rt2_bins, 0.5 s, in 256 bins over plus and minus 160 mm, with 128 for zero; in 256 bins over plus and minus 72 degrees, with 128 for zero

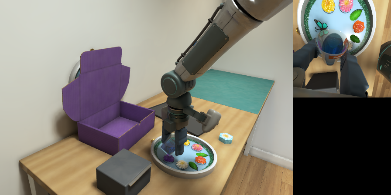R 481 -160 881, -4 -14 -99, -97 25 0, 53. Base. Camera 204 350 1292, 60 -71 -37, -75 -66 5

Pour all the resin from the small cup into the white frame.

0 129 129 125 142 124 128 111 128 128 128
